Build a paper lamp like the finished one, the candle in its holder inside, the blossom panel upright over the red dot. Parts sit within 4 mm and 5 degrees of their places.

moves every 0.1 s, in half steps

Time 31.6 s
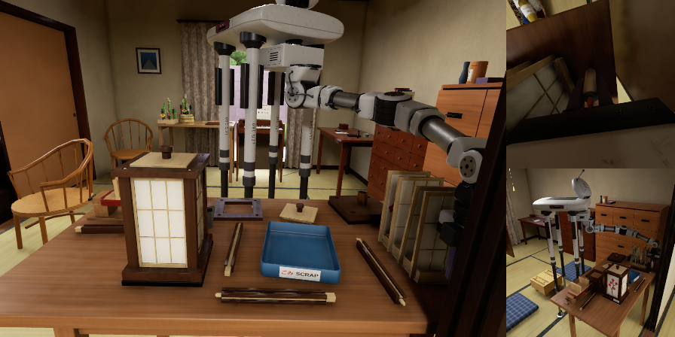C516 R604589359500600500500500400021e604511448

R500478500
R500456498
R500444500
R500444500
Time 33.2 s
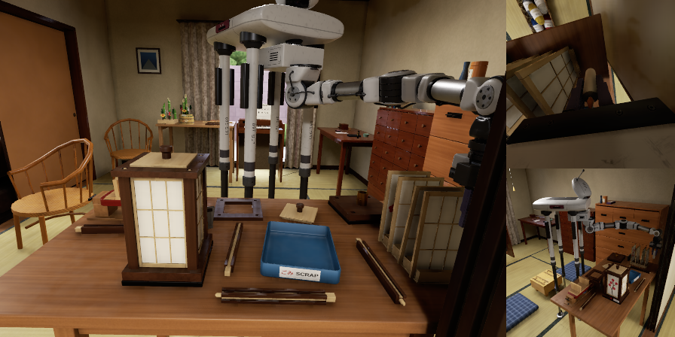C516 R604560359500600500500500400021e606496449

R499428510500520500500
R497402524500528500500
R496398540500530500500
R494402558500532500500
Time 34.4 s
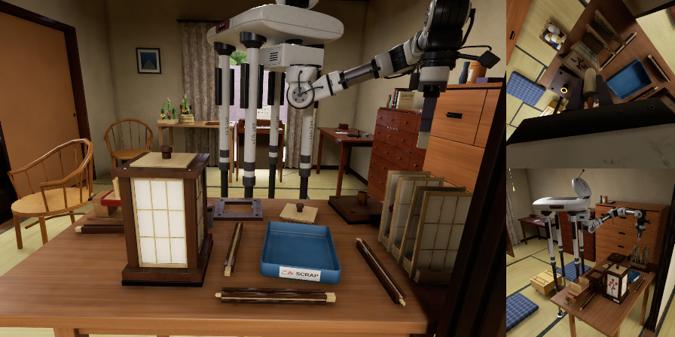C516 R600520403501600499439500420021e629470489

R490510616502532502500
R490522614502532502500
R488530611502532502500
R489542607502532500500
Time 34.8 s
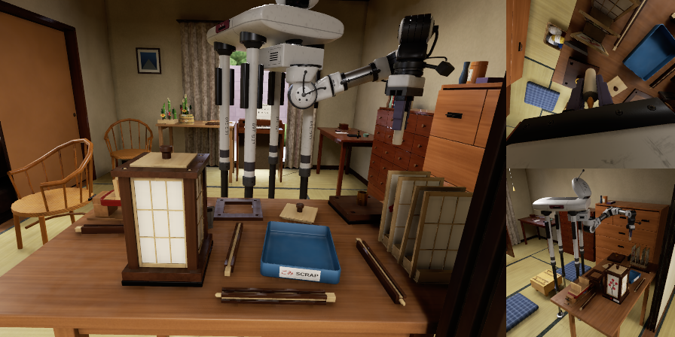C516 R598523424500600499425500434021e635474510

R491554604502532500500
R492566596502532502500
R493576586502532502500
R494588574502532500500
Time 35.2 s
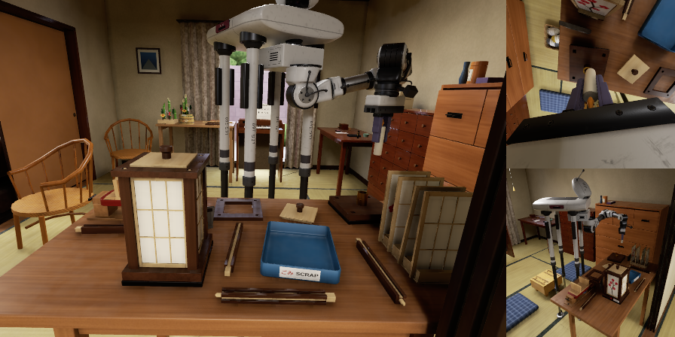C516 R596537447500600500410500456021e638483527

R493596562502532500500
R495602546500532500500e501550546
R496602534500532500500e499550528
R500592520500528500500
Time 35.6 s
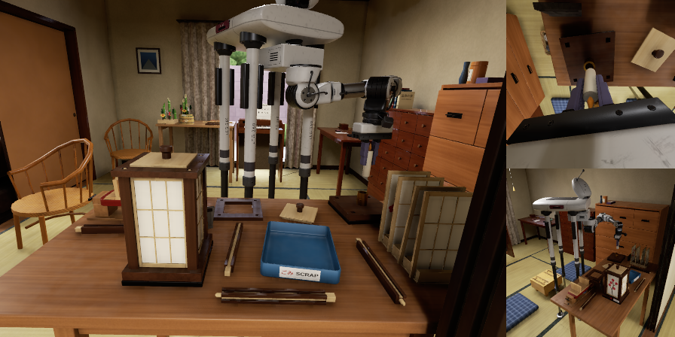C516 R595558457500600500402500478021e638495537

R499574510500520500500
R500542504500512500500
hold
hold
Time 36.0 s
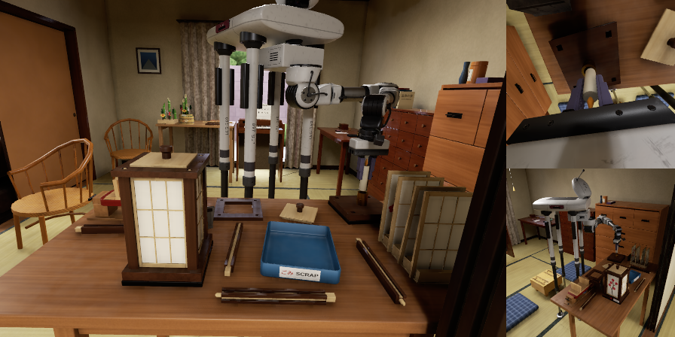C516 R595568459500600500401500489021e639500538

hold
R504502500
R508506503
R506510503
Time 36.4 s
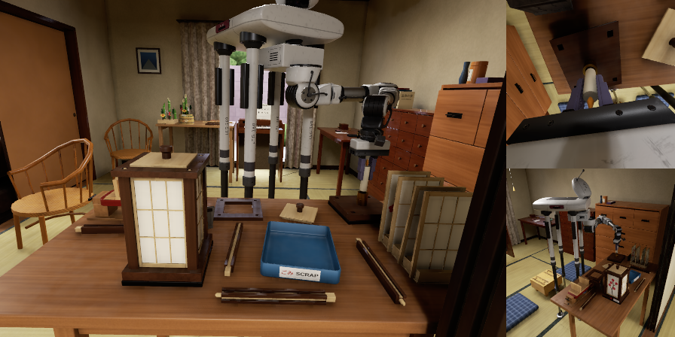C516 R596569459500600500401500488021e638500539

R502510500
R500510500
R500510500
R500512500
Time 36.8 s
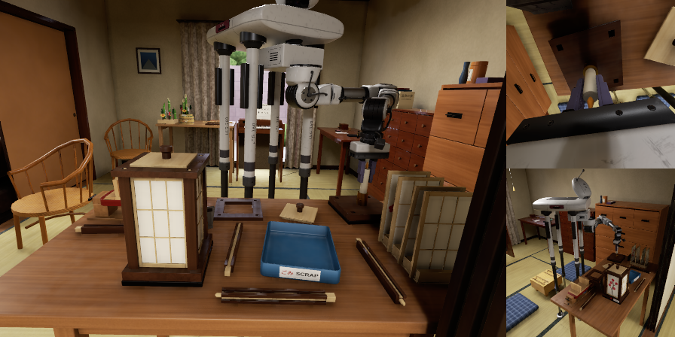C516 R596571459500600500401500488021e638501539

R500514500
R500516500
R500516500
R500514500
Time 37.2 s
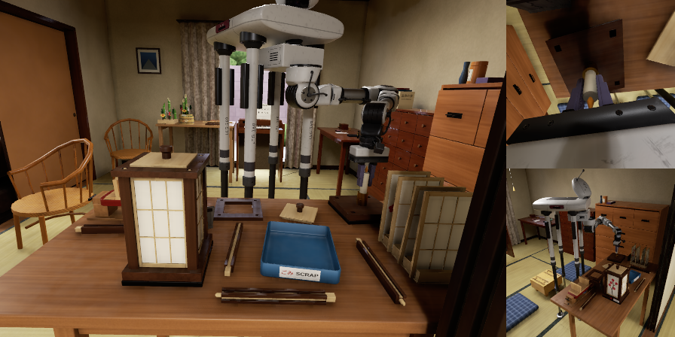C516 R596574459500600500401500488021e638503538

R500512500
hold
hold
R500502500500500500523
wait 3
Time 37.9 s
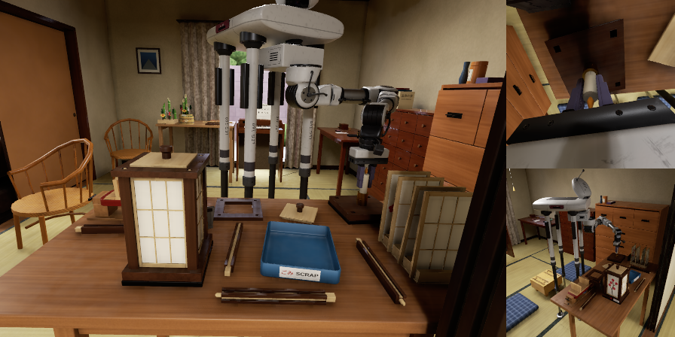C516 R596575459500600500401500488021e638503538

hold
hold
hold
hold
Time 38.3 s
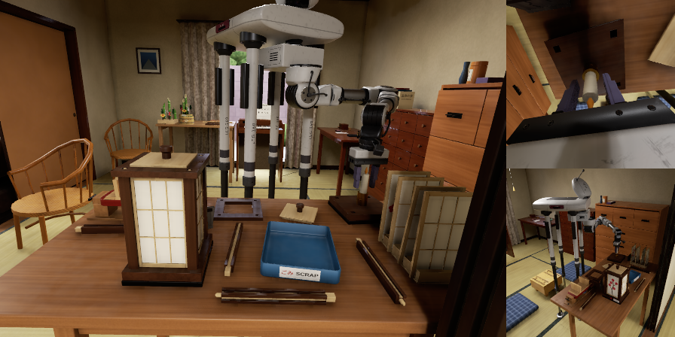C516 R596575459500600500401500488044e638503538

hold
hold
R500476500
R500450500
R500422500
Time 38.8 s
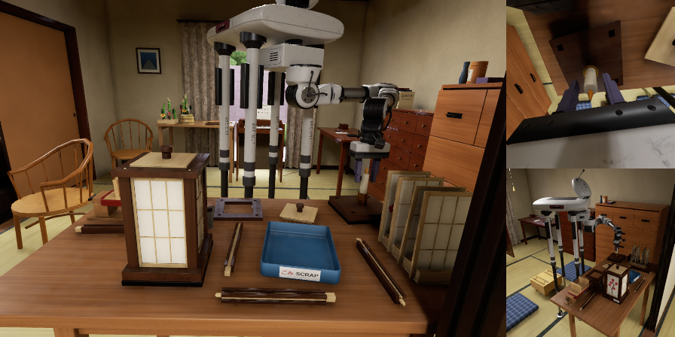C516 R596569459500600500401500488044e638500539

R498408500500498500500e496456504
R490412497502492500500e499458494
R481432492504484500500e503468476
R464466482508470503500e506476444
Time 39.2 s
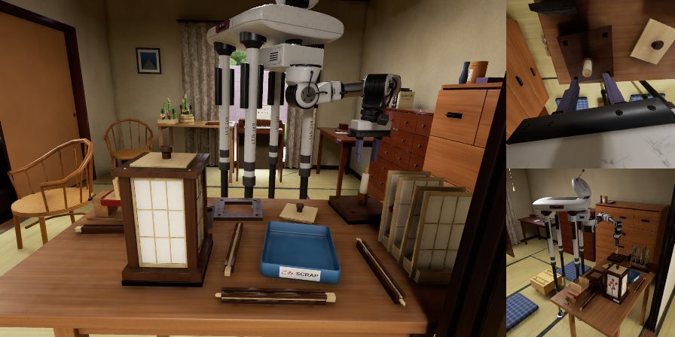C516 R593552458500600501402500480044e638492537

R446496474510458503500e508482422
R431514468512448505500
R421520465512440505500
R417520463513436507500
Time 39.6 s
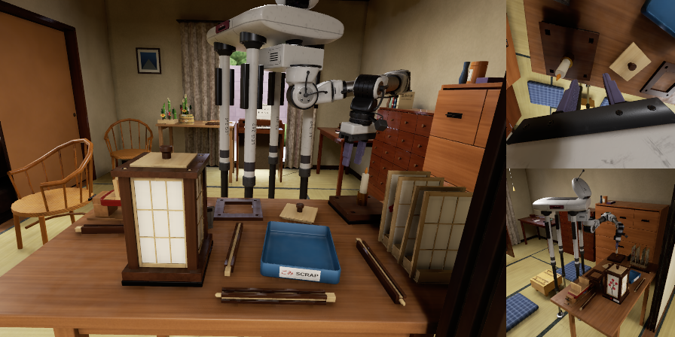C516 R578555452494599509417500444044e639489519

R415522463511434509500
R416524461511434511500
R416524461509434513500
R416524459506434515500
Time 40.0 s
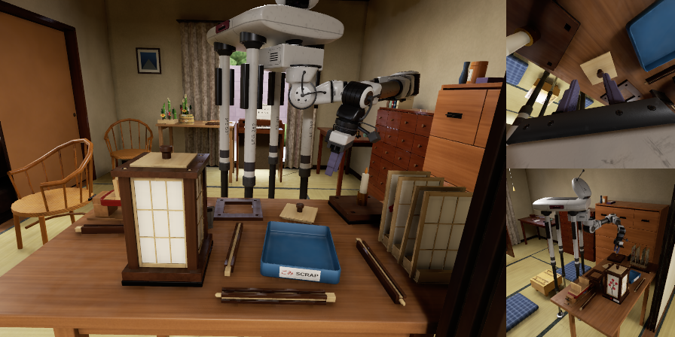C516 R561560444481598511451501413044e638492501

R414524459504434515500
R414524457502434514500
R416524457500436514500
R418526457498436516500
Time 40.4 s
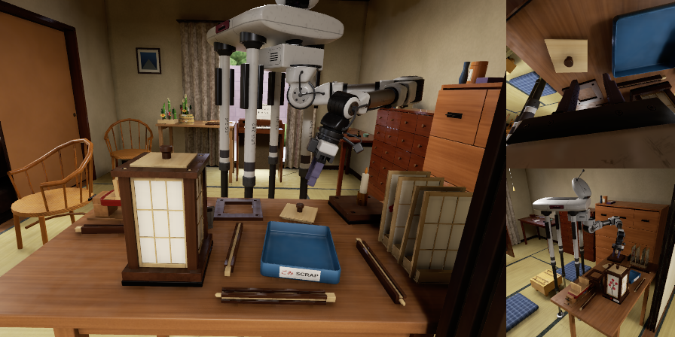C516 R543565435468595502496500400044e635496489

R418526455498434516500
R419526453496434516500e481536450
R421526453494434515500
R423526453490434515500
